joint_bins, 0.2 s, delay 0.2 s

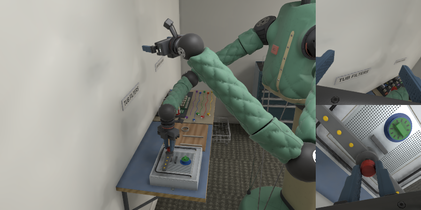R joints 54 23 -73 93 -123 92 -154, 741 19 133, 0 0 -100, -63 78 0, 24. L joints 50 40 -26 115 -86 48 -10, 781 116 698, 38 -92 -7, -91 -39 13, 110. Torso joints 826. Camera 936 1116 884, -12 -90 -41, -98 17 -7

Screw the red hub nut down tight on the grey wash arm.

128 129 128 128 128 128 128 0 128 128 128 128 128 128 128 255 128
